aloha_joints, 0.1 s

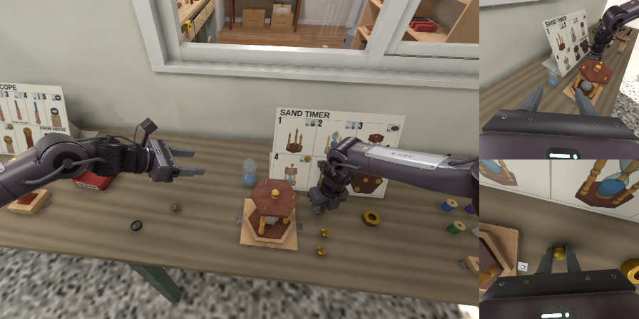R joints 85 28 -121 67 -57 8 -64, 556 -225 838, 0 0 -100, 29 -96 0, 24. L joints 37 76 -46 116 -34 9 -113, 525 173 1073, 48 -70 -53, -82 -57 0, 64. Torso joints 809. Base. Head 6 47. Camera 136 10 1520, 68 7 -73, 10 -99 0
[0.645, 1.320, -0.810, 2.024, -0.586, 0.152, -1.965, 0.58, 1.478, 0.490, -2.112, 1.174, -0.991, 0.136, -1.120, 0.22, 0.809, 0.000, 0.000, 0.000, 0.104, 0.819]

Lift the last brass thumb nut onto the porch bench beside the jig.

[0.644, 1.321, -0.810, 2.024, -0.585, 0.152, -1.966, 0.58, 1.479, 0.493, -2.113, 1.181, -0.986, 0.129, -1.121, 0.34, 0.809, 0.000, 0.000, 0.000, 0.104, 0.818]
